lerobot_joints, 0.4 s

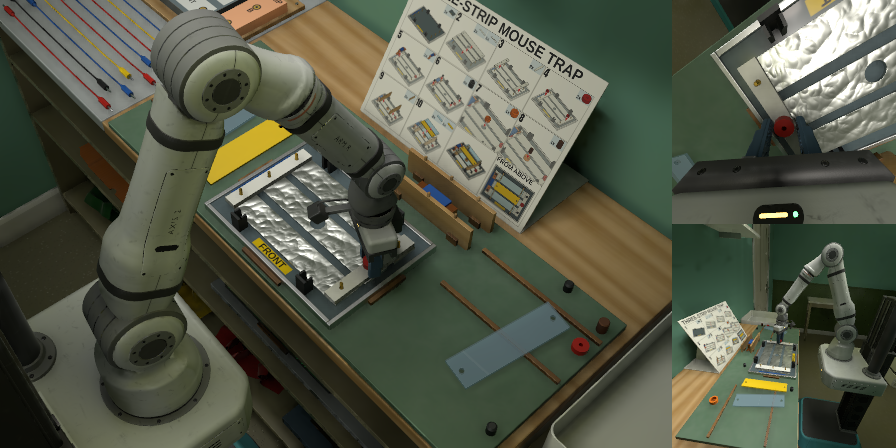R joints 8 18 130 0 32 -164, 443 -52 58, -1 0 -100, 39 92 0, 32. Torso joints 486. Base. Camera -121 -663 1181, 39 49 -78, 77 -63 -1
{"j1.pos": 7.7, "j2.pos": 18.0, "j3.pos": 130.0, "j4.pos": -0.2, "j5.pos": 32.3, "j6.pos": -164.2, "grip.pos": 30, "t1.pos": 486.1, "forward.pos": 0.0, "left.pos": 0.0, "turn_left.pos": 0.0}

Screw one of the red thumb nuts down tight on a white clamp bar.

{"j1.pos": 7.7, "j2.pos": 18.1, "j3.pos": 130.0, "j4.pos": -0.1, "j5.pos": 32.4, "j6.pos": -163.3, "grip.pos": 11, "t1.pos": 486.1, "forward.pos": -0.1, "left.pos": 0.0, "turn_left.pos": 0.0}
